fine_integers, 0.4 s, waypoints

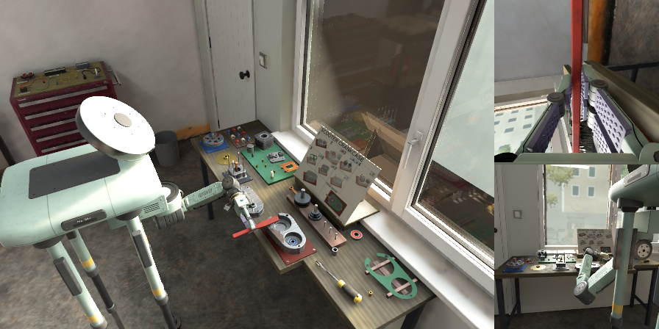R 558 -69 73, -2 -96 -29, 1 29 -96, 10. Base. Camera 126 -1027 1209, 32 73 -60, 90 -44 -4
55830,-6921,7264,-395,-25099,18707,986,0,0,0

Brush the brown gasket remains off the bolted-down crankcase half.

55884,-13622,7062,-307,-25060,18496,7,2,4,-2
